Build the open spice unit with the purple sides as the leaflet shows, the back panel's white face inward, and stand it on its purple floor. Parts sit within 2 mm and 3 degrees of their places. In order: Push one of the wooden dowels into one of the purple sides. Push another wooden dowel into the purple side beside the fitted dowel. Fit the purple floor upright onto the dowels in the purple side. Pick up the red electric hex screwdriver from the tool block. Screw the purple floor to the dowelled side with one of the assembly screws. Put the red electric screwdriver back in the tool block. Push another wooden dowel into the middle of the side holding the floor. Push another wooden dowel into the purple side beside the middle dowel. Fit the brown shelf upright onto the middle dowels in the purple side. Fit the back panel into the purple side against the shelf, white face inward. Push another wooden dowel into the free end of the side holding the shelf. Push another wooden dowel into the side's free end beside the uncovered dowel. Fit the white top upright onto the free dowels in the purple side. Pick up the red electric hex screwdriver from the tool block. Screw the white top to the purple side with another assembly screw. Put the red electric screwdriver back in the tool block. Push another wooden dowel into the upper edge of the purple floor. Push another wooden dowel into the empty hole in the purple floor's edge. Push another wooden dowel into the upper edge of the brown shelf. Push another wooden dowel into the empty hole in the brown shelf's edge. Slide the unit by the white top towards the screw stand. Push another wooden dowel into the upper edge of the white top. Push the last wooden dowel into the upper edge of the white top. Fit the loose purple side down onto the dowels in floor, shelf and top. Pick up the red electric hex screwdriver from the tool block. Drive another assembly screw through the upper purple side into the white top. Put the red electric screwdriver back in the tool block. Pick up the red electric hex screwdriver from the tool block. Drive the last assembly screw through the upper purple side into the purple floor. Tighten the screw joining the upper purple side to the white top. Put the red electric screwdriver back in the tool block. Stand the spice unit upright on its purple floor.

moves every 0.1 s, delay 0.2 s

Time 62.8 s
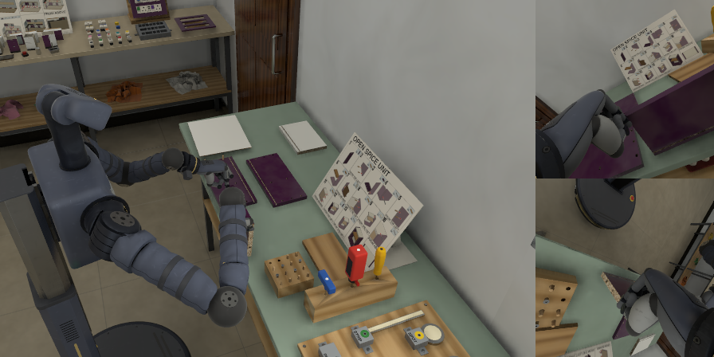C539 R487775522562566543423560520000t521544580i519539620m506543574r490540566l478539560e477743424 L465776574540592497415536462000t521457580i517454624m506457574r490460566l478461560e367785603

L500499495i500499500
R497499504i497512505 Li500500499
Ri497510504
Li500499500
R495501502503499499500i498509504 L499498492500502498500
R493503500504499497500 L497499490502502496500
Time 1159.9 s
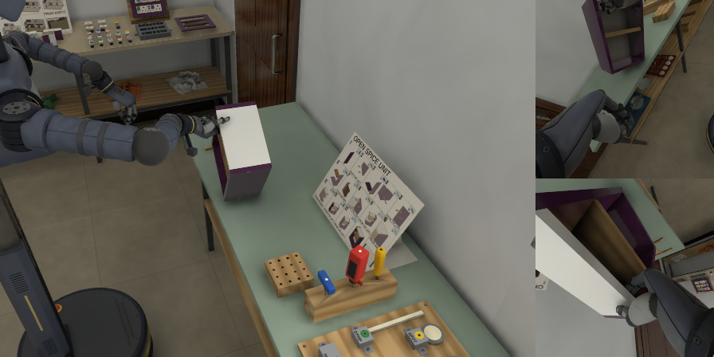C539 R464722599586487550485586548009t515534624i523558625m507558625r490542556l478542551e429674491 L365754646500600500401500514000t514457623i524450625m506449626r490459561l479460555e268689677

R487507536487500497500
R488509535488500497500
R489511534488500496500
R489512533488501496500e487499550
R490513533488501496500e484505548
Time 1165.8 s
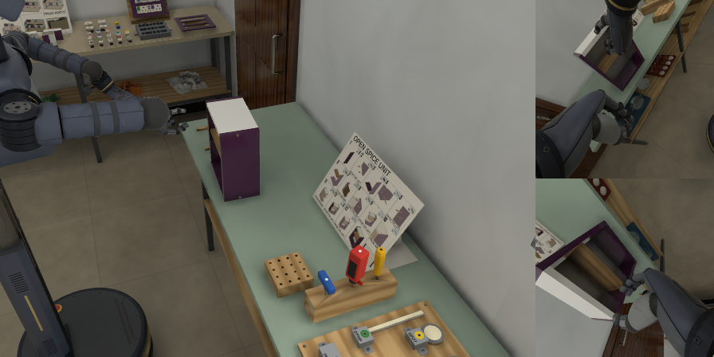C539 R424736623585500553500600500042t514518624i524575625m506575625r490540566l479539559e420680540 L365754646500600500401500514003t514463623i525446626m506444626r490459562l479460556e268689677

Li499492499r500500502
Lt501502500m500499499r500500502
hold
Lr500501501
Lr500501501
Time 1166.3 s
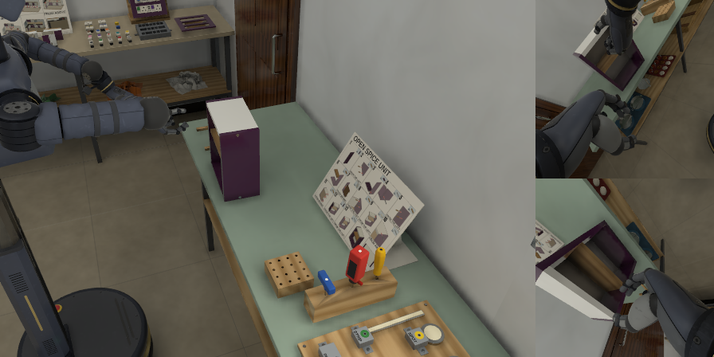C539 R424736623585500553500600500042t514518624i524575625m506575625r490540566l479539559e420680540 L365754646500600500401500514043t515482624i524425625m506425625r490459565l478461559e268689677

hold
hold
hold
hold
hold
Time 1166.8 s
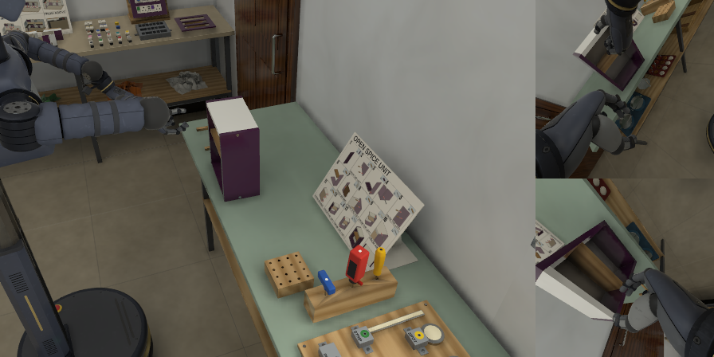C539 R424736623585500553500600500042t514518624i524575625m506575625r490540566l479539559e420680540 L365754646500600500401500514042t515482624i524425625m506425625r490460566l478461560e268689677

hold
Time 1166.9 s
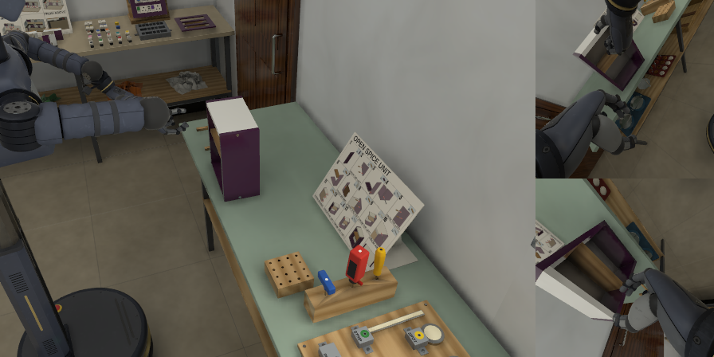C539 R424736623585500553500600500042t514518624i524575625m506575625r490540566l479539559e420680540 L365754646500600500401500514042t515482624i524425625m506425625r490460566l478461560e268689677

hold
hold
hold
hold
hold
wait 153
done
